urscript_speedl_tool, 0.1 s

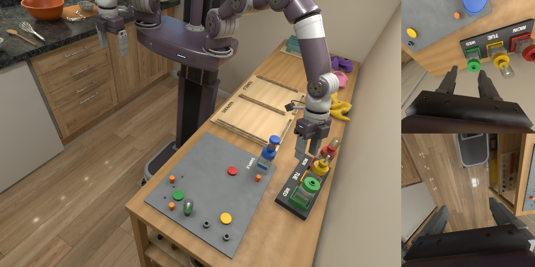R -293 445 898, 0 100 0, 85 0 -52, 94. L 396 543 505, 12 96 -25, 92 0 40, 48. Base. Camera 1641, 7 69 72, 99 -10 0

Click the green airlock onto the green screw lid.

speedl(in_tool([0.000, 0.000, 0.000, 0.00, 0.00, 0.00]), a=5) # right
rq_move(0) # right
speedl(in_tool([0.047, -0.287, 0.045, 0.00, 0.00, 0.00]), a=5) # left
rq_move(123) # left
set_base([0.000, 0.000, 0.00])
